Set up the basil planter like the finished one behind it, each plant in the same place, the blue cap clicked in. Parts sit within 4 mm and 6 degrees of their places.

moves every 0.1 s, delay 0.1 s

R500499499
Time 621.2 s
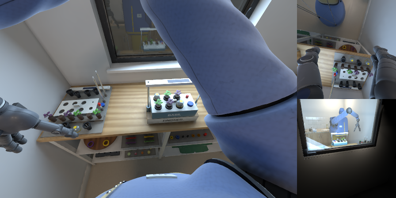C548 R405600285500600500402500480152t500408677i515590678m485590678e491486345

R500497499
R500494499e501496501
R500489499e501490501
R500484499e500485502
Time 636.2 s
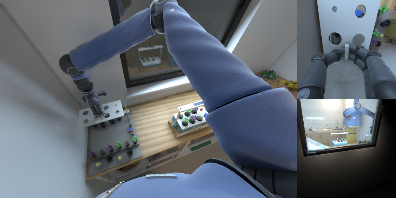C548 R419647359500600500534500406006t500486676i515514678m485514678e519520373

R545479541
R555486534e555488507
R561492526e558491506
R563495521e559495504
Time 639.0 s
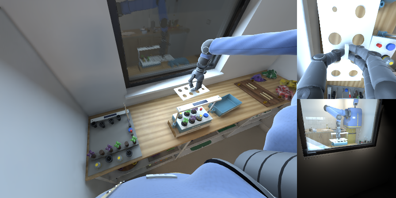C548 R607662424500600500540500408006t500486676i515514678m485514678e656536335

R563512513501499499500
R562512511501498499500
R563514509e505510496
R563515507e502511500
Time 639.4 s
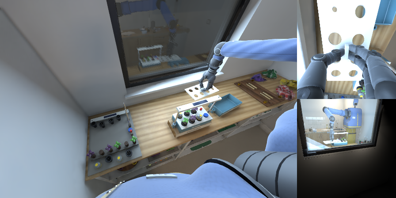C548 R635668430500600500542500409006t500486676i515514678m485514678e660541331

R562516506501499500500e501512501
R562518503e499512503
R562520501501500499500
R561521499
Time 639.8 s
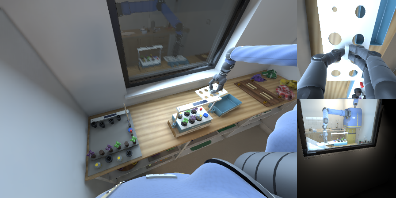C548 R663678431499600500543500410006t500486676i515514678m485514678e662546330

R561522499
R560522498t500519492
R556520497
R549517498
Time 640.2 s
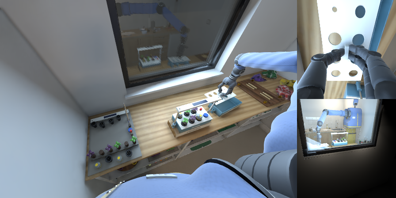C548 R689688431499600500543500410006t500486676i515514678m485514678e659554333

R540514499
R531511499e482534518
R521507498e484533515
R513504497e485527514
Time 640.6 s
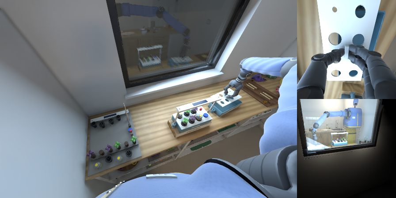C548 R704694430500600500543500410006t500486677i515514678m485514678e655564338

R505500498
hold
hold
hold
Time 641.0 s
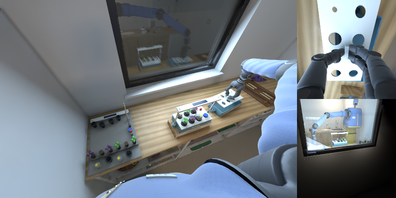C548 R706695431500600500543500410006t500486677i515514678m485514678e655566338

hold
hold
R497497497
hold
R498496497
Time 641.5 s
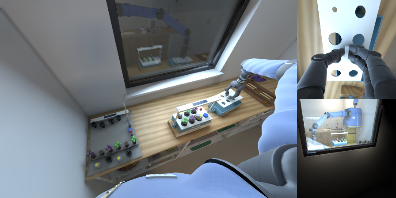C548 R706695431500600500543500410006t500486677i515514678m485514678e655566338

hold
hold
R498497497
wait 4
R496498491
